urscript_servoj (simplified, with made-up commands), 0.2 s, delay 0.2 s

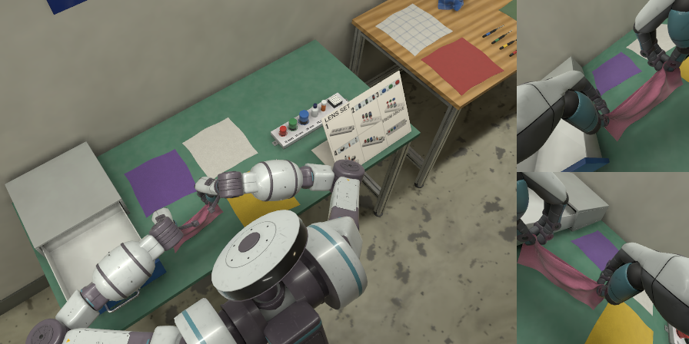R joints 70 45 -54 131 37 -90 54, 598 -89 164, 0 0 -100, 97 23 0, 0, tips 23 51 152, 29 70 155, 6 69 153. L joints 90 50 -78 135 38 -87 77, 578 96 164, 1 0 -100, -100 7 -1, 0, tips 21 -47 152, 30 -66 154, 6 -63 152. Torso joints 474. Base. Camera -260 201 1742, 46 -27 -85, -57 -82 -5
right: servoj([1.2215, 0.7773, -0.9413, 2.2932, 0.6476, -1.5694, 0.9438])
right: rq_move(255)
right: set_thumb([0.023, 0.051, 0.152])
right: set_index([0.029, 0.070, 0.155])
right: set_middle([0.006, 0.069, 0.153])
left: servoj([1.5705, 0.8784, -1.3648, 2.3555, 0.6648, -1.5250, 1.3494])
left: rq_move(255)
left: set_thumb([0.021, -0.047, 0.152])
left: set_index([0.030, -0.066, 0.154])
left: set_middle([0.006, -0.063, 0.152])
set_torso([0.474])
set_base([0.000, 0.000, 0.0000])

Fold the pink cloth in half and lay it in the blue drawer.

right: servoj([1.2230, 0.7769, -0.9406, 2.2923, 0.6505, -1.5709, 0.9427])
right: set_thumb([0.024, 0.070, 0.144])
right: set_index([0.029, 0.054, 0.148])
right: set_middle([0.006, 0.063, 0.150])
left: servoj([1.5719, 0.8782, -1.3638, 2.3564, 0.6694, -1.5277, 1.3489])
left: set_thumb([0.024, -0.070, 0.143])
left: set_index([0.029, -0.049, 0.147])
left: set_middle([0.006, -0.061, 0.151])
